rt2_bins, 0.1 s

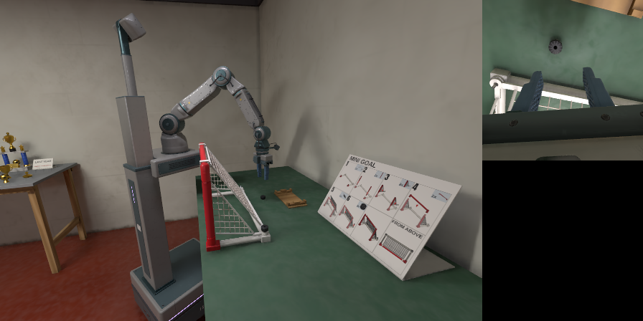R 289 -458 137, 0 0 -100, -27 -96 0, 50. Base. Camera -549 -1131 492, 69 68 -24, 69 -72 -4

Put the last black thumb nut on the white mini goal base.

0 130 130 117 128 129 136 140 128 128 128
